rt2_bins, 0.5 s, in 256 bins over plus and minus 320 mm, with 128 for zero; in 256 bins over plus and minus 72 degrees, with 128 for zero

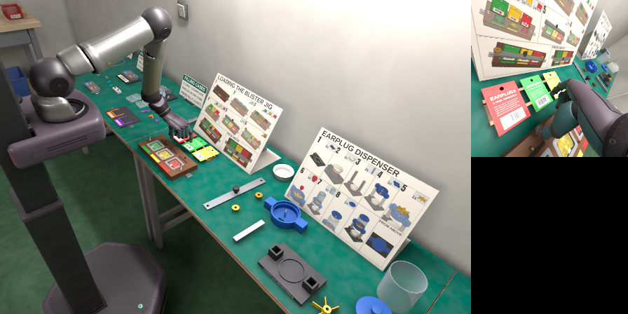R 498 62 857, 1 -1 -100, 55 -83 1, 51, tips 15 1 124, 15 92 125, 6 43 74, -10 40 66, -21 39 60. Base. Camera -114 -956 1683, 54 57 -62, 76 -65 5

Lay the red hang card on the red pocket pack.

0 145 146 128 128 128 86 119 128 128 128 128 128 128 128 128 128 128 128 128 128 128 128 128 128 128
